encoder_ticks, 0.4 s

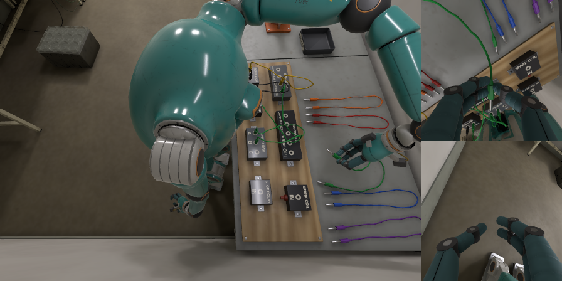R joints 21 0 125 24 90 42 20, -128 -315 360, -67 7 -74, -38 82 43, 17, tips 0 -18 145, 12 16 146, -12 16 146. L joints 122 20 -108 58 139 -78 117, 487 -64 941, -28 -9 -96, -36 -92 19, 5, tips 0 10 145, 12 -10 146, -12 -13 146. Torso joints 452. Base. Camera 161 -339 1580, -14 34 -93, 96 26 -5
2291,2043,3465,2316,3077,2520,2276,17,0,-18,145,12,16,146,-12,16,146,3437,2279,823,2711,3634,1162,3383,5,0,10,145,12,-10,146,-12,-13,146,452,0,0,2048

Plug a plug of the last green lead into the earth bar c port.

2291,2043,3465,2316,3076,2521,2276,17,0,-17,145,12,16,147,-12,16,147,3383,2308,935,2710,3656,1051,3111,0,0,-2,139,12,0,142,-12,-1,142,452,0,0,2048
